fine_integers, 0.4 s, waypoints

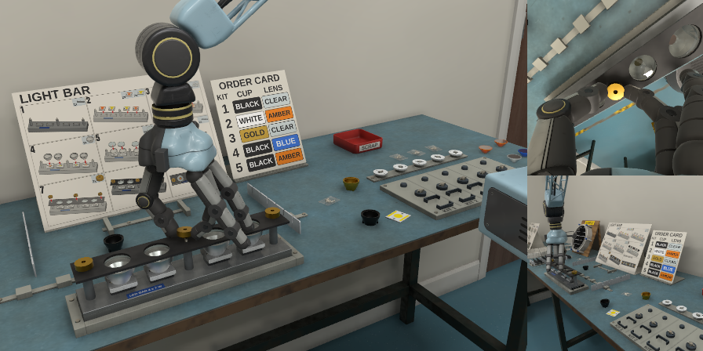R 460 561 910, 0 1 -100, -51 -86 -1, 19, tips 0 -22 175, 30 98 175, 0 21 177, -30 105 172. Base. Camera -289 663 1308, 88 -28 -39, -32 -95 -4
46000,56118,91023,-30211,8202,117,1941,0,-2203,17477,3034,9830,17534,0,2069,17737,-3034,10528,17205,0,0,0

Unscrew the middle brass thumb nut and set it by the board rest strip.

46031,56125,91256,-30980,4541,44,450,0,-1137,17077,3034,9821,17540,0,151,16967,-3034,10818,17005,6,4,1
